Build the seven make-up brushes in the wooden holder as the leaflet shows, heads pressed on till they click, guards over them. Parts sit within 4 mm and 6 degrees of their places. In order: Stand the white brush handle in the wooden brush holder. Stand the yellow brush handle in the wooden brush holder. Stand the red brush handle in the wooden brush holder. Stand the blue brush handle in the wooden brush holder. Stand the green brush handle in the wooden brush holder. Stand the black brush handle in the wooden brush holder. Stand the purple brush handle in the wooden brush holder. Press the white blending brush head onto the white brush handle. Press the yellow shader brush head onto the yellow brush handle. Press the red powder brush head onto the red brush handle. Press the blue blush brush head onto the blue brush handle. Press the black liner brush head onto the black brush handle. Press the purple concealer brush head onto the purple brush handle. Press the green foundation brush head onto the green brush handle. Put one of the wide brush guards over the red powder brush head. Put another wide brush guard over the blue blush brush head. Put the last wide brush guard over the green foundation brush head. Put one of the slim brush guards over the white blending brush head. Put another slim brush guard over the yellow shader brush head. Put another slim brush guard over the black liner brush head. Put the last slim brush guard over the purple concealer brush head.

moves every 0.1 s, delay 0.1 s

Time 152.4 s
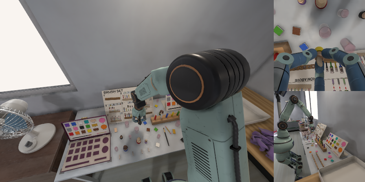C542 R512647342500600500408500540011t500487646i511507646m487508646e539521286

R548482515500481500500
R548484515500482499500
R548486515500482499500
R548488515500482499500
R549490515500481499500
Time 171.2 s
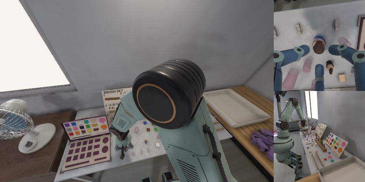C542 R483667304500600500411500545040t500471646i524514647m476514647e518527283

R500517500500503500500
R500521500
R500521500
R500518500
R500513500
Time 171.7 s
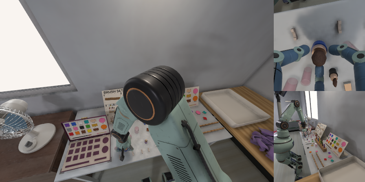C542 R483677304500600500412501547040t500471646i524514647m476514647e512533288

hold
R500502499
hold
Rt500504500i496498500m505497500
hold
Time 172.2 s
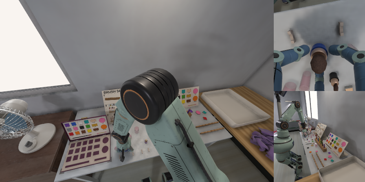C542 R483678304500600500412500547040t500471646i524514647m476514647e511535289

Ri496498500
Rt500504501i496498500m505497500
Rt500504500i496498500m505497500
Rt500504500i496498500
Rt500501500i496497500m501499500
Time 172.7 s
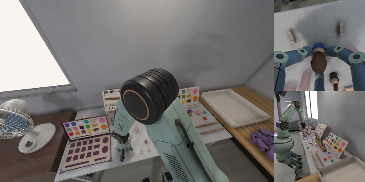C542 R483678304500600500412500547027t500477647i519511647m482510647e511535289

Rt500504498i495497498m506497497
Rt500509496i490494495m511494494
hold
Rt500508497m510494495
hold
R500498500
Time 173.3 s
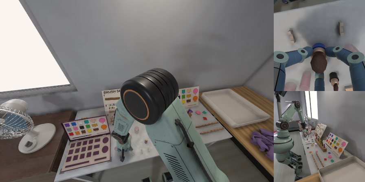C542 R483678304500600500412500547025t500478646i518510647m483510646e511535289

R500495500
R500492500
R500488500
R500486501
R500487500
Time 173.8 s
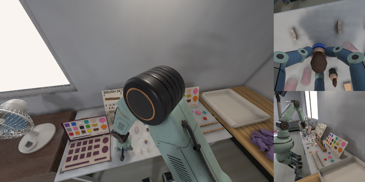C542 R483673304500600500412500547025t500478646i517510647m483510646e514531286

R500490500
hold
hold
hold
R508490506500499500500t500512495i486492492m514491492
